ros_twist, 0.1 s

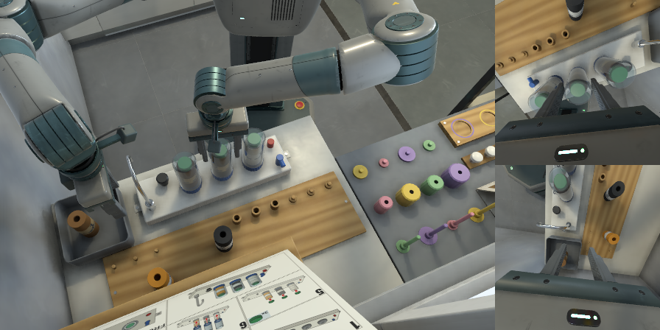R 671 -319 242, 0 0 -100, 92 38 0, 55. L 511 -115 139, -1 0 -100, 16 -99 0, 68. Base. Camera 933 -56 964, -43 1 -90, -1 100 1

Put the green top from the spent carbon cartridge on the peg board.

right_twist: {linear: {x: 0.000, y: 0.000, z: 0.000}, angular: {x: 0.00, y: 0.00, z: 0.00}}
right_gripper: {position: 0.055}
left_twist: {linear: {x: 0.000, y: 0.000, z: 0.000}, angular: {x: 0.00, y: 0.00, z: -0.21}}
left_gripper: {position: 0.068}
cmd_vel: {linear: {x: 0.000, y: 0.000}, angular: {z: 0.00}}
